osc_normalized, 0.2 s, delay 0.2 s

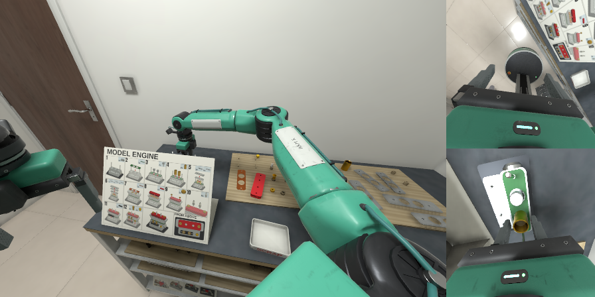R 738 -222 100, 0 0 -100, 70 -71 0, 44. L 411 123 317, 0 0 -100, 0 -100 0, 110. Base. Head -32 33. Camera 131 -47 564, 71 -45 -55, -53 -85 0

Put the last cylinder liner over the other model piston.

[-0.001, -0.001, 0.045, 0.000, 0.000, 0.000, 0.20, 0.000, 0.000, 0.000, 0.000, 0.000, 0.000, -1.00, 0.000, 0.000, 0.000, 0.000, 0.000]
